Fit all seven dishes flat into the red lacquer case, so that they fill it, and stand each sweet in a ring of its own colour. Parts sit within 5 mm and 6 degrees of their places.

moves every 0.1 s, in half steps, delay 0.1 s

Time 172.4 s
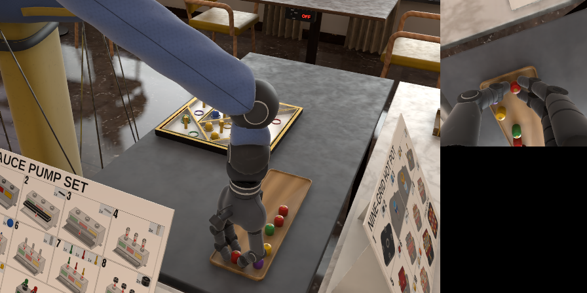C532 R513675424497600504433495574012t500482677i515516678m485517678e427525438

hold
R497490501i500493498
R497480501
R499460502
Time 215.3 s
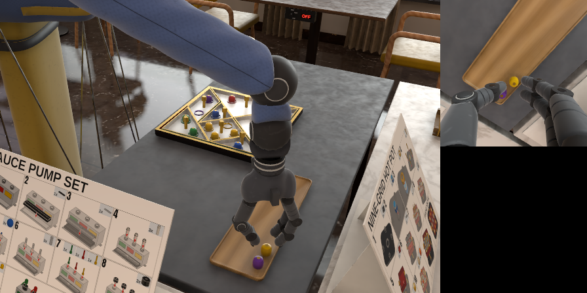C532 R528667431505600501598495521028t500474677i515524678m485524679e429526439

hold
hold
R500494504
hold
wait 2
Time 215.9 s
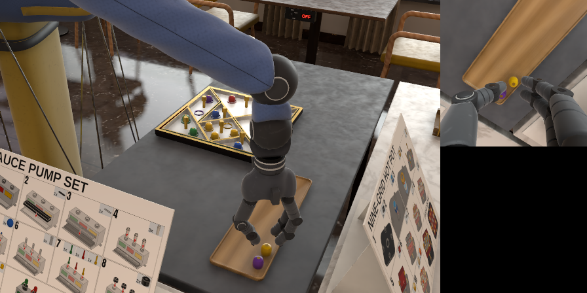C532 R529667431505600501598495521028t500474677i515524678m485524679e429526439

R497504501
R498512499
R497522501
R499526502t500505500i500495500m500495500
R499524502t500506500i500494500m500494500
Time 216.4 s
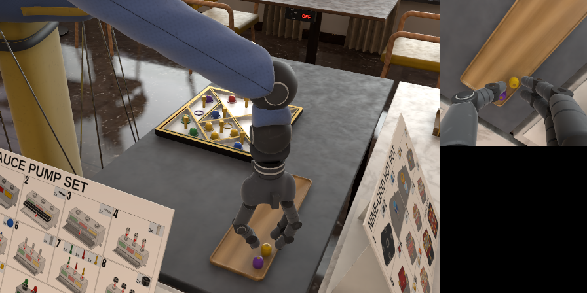C532 R528670431505600501598495521028t500474677i515524678m485524679e430527440

R496516503t500506500i500494500m500494500
R496508503t500506499i500494499m500494499
Rt500506500i500494500m500494500
Rt500501500i500498500m500499500
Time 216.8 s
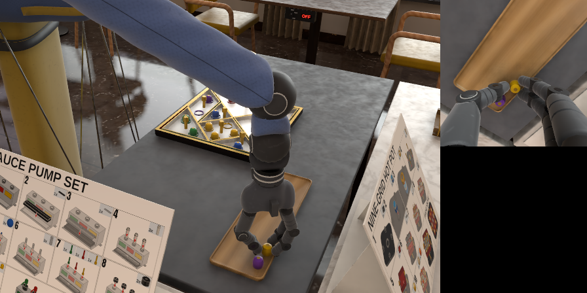C532 R529674431505600501598495521015t500481677i515517678m485518678e432529440

Rt500503499i500498499m500498499
R496502500t500506497i500496498m500495498
Rt500508496i500494497m500493497
Rm500493498
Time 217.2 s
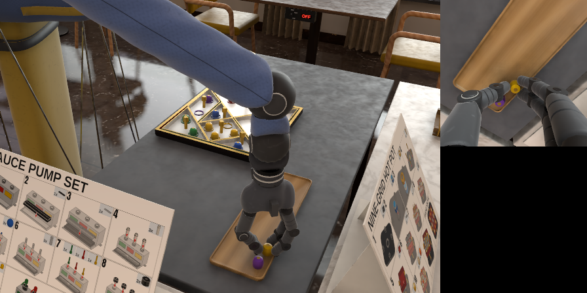C532 R529674431505600501598495521012t500482677i515516678m485518678e432529440

Rt500508497
R496498500
R496492500
R496482500
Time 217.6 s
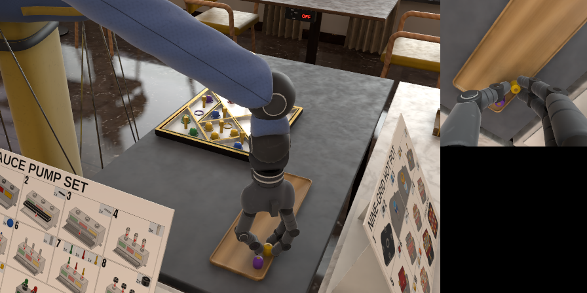C532 R529674431505600501598494521011t500483676i515515678m485518678e432529440

R499456502
R498432508e487476496
R493420537503500499500e482472491
R489422568
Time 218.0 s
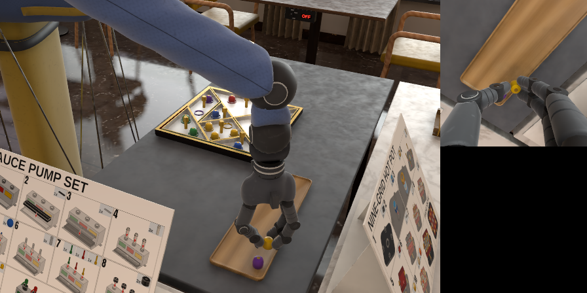C532 R528667431505600501598495521011t500483676i515515678m485518678e428526439

R484450597504500497500
R481478615504498497500
R480496626505498498500
R480500631506498496500e500504500
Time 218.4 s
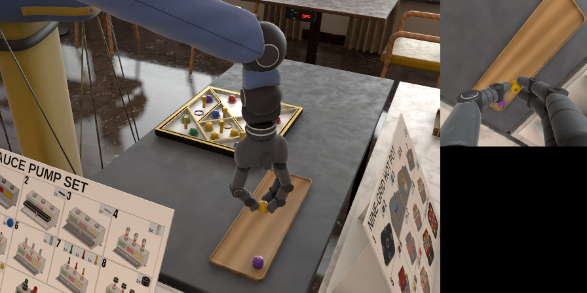C532 R526656449508600502597492521011t500483676i515515678m485518678e421523437

R480498631506500496500e502502501
R479496628506500496500e510504503
R478498630506498496500e518502504
R479498628506498496500
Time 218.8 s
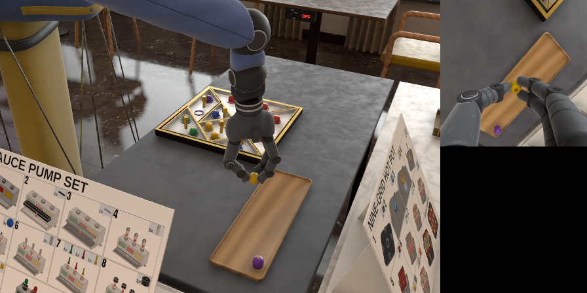C532 R522656476510599505597489521011t500483676i515515678m485518678e422523437

R480496626506498496500
R478498625506498496500
R480498626506500496500
R480496626506500496500e542508514
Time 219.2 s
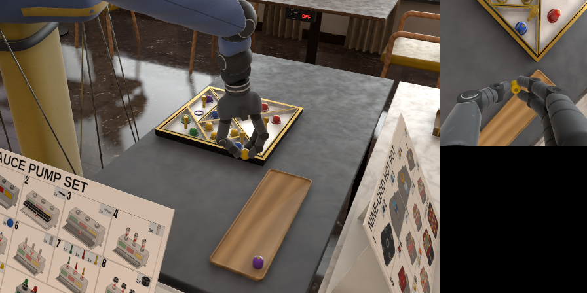C532 R518656503513599509596485522011t500483676i515515678m485518678e427525438

R478498627506498496500e548506517
R480498626506498496500
R479498628506498496500
R480498626506498496500
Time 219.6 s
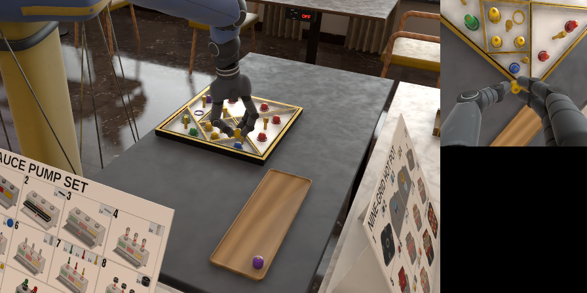C532 R514656529516598512596482522011t500483676i515515678m485518678e439527443

R480498626e571520533
R480500622504500497500e577520542
R482510609504500497500e569524541
R484522590504500497500e558528540
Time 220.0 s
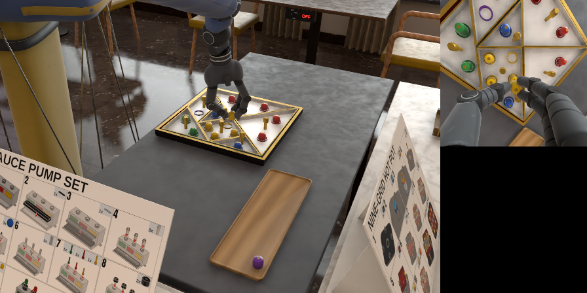C532 R510657555518597515595479522011t500483676i515515678m485518678e455532451

R490530553
R493532519
R496524503
R498510499t500507498i500495499m500492498
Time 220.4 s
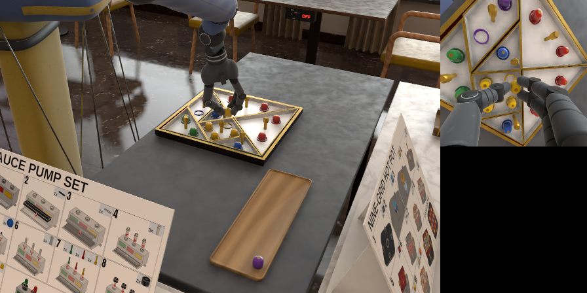C532 R509663567519597516595478522011t500483676i515515678m485518678e464537458

R497502501
R499500502
hold
R499498502
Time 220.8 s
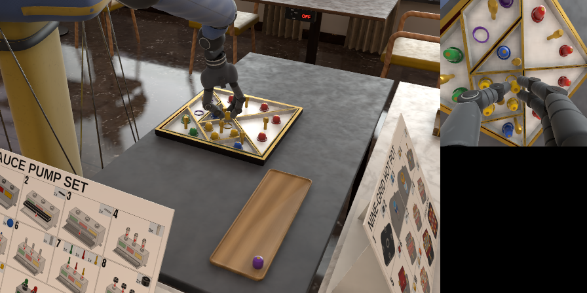C532 R508665567519597517595478522011t500483677i515515678m485517678e464538458

hold
hold
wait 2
R496504503
R495510502
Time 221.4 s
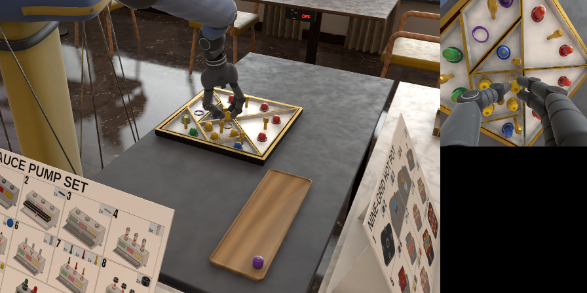C532 R509665567519597517595478522011t500483677i515515678m485517678e464538457

R496516500
R497520501
R497522501
R496518503
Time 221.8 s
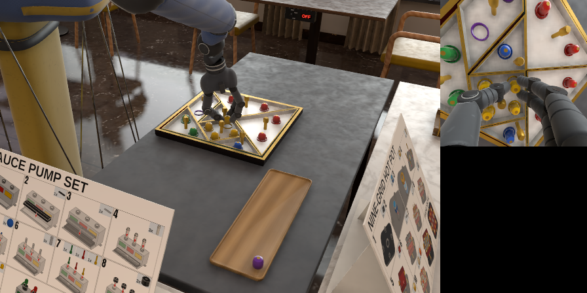C532 R508669567519597517595478522011t500483677i515515678m485517678e463540458

R498510504
R499504502t500506498i500497499m500495498
R497500501t500502499i500499499m500498499
Rt500499500i500501500m500501500
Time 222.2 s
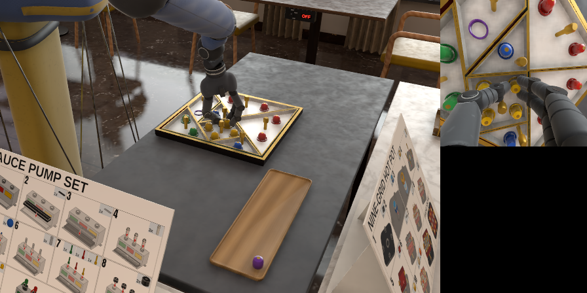C532 R508672567519597517595478522011t500482677i515515678m485517678e464542458

Rt500498500i500502500m500502500
R499498502t500497500i500503500m500503500
Rt500496500i500504500m500504500
Rt500495500i500505500
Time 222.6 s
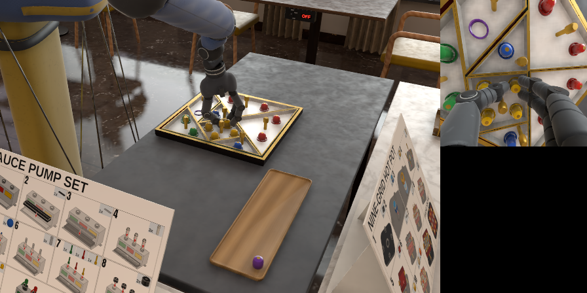C532 R508672567519597517595478522016t500480677i515518678m485520679e463543458

Rt500495500
Ri500502500
Rt500497500m500500499
hold
hold
Rt500498501
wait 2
R499492502
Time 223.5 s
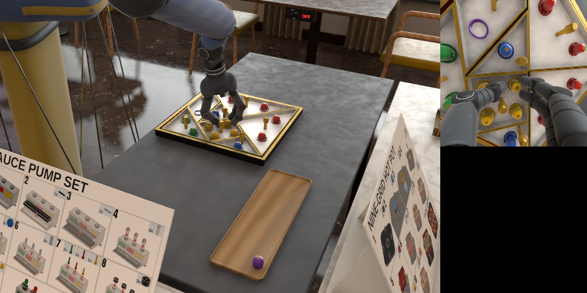C532 R508672567519597517595478522023t500476676i515522678m485522678e463542458

R499482502t500498501e497488496
R498464504t500500501e497476492
R498448499500498500500t500502500
R503438472500488500500
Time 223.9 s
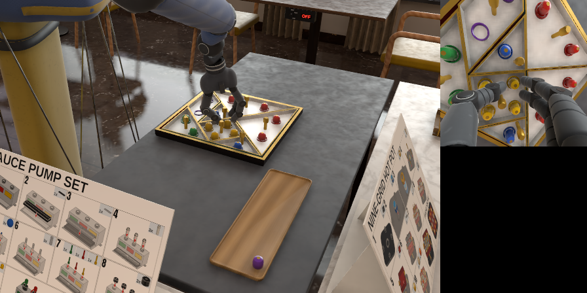C532 R508667567519597517595478522025t500475677i515522678m485522678e464540458

R508438444497476501500
R508458424496458503500
R509482418496442503500t500498500i500502500m500502501e443464465
R511496419496436503500
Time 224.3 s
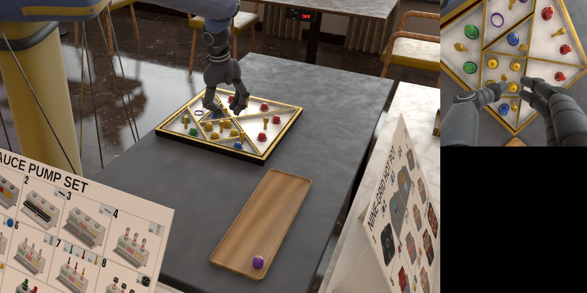C532 R509657555514597519588479543023t500476677i515522678m485522678e454532451

R512496421497434501500m500502500
R511496423497434501500
R510498420496436500500
R510498420494434499500e493482496
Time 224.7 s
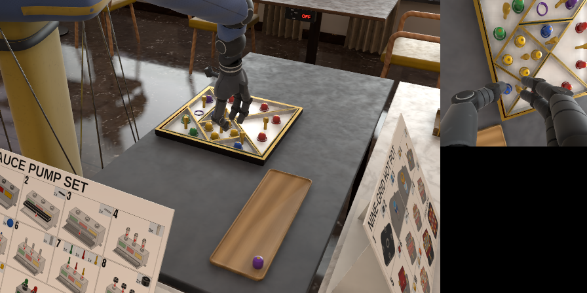C532 R512657538503598522558480579027t500474677i515524678m485524678e445527446

R510496420494434499500e499480497
R509496422496436500500e504484500
R508498419494436499500e500486500
R509494422495434497500
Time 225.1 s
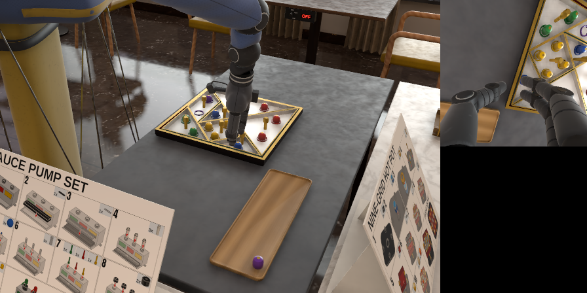C532 R514657520494598519515482597027t500474677i515524678m485524678e444523445

R508498424495434497500
R508498424495434497500
R511496423495436497500
R509496422496434498500e506484505
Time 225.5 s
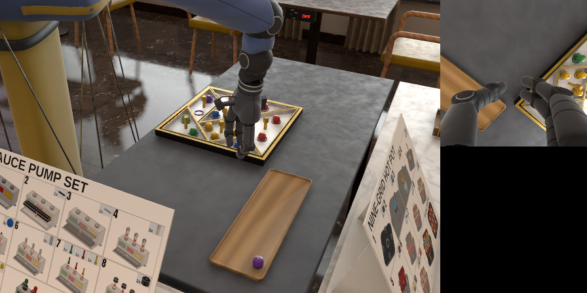C532 R516657503489599512467485593027t500474677i515524678m485524678e443520445

R507496423497436496500e504484500
R508494424497434496500
R507496423496434496500
R507500423497434496500
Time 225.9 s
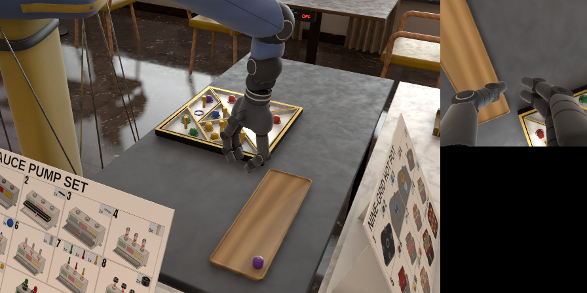C532 R518657486487599506428486568027t500474677i515524678m485524678e443517444

R508496421498436495500
R508496421498434495500
R507496423500434496500e484508497
R507496423499434497500e484512492
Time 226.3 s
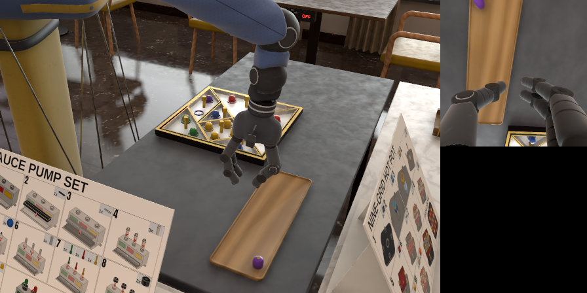C532 R520657469489599500404489527027t500474677i515524678m485524678e440516443

R506496420499434497500e487506496
R508492424500436496500e485504495
R507496423502436496500e482514491
R506498420502436496500
